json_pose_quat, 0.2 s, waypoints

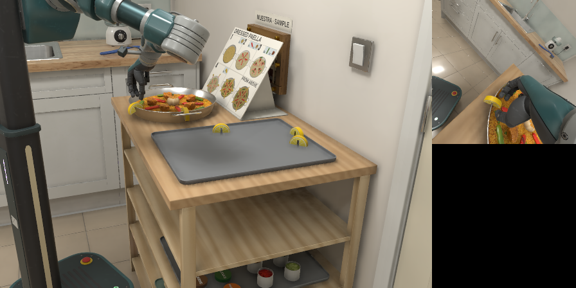R 298 -70 89, -1 -1 -100, 14 99 -1, 29, tips 15 24 124, 23 67 125, 6 69 125, -10 40 66, -22 39 59. Base. Camera -541 -1327 519, 64 66 -38, 72 -69 1
{"arm": {"position": [0.298, -0.070, 0.089], "rotation": [0.004, -0.071, -0.997, 0.003], "gripper": 0.029, "thumb": [0.015, 0.024, 0.124], "index": [0.023, 0.067, 0.125], "middle": [0.006, 0.069, 0.125], "ring": [-0.010, 0.040, 0.066], "little": [-0.022, 0.039, 0.059]}, "base": [0.000, 0.000, 0.000]}

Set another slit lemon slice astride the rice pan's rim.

{"arm": {"position": [0.347, -0.154, 0.097], "rotation": [-0.008, -0.225, -0.974, 0.019], "gripper": 0.024, "thumb": [0.015, 0.026, 0.124], "index": [0.024, 0.068, 0.125], "middle": [0.007, 0.067, 0.125], "ring": [-0.010, 0.040, 0.067], "little": [-0.021, 0.039, 0.060]}, "base": [0.000, -0.001, -0.001]}
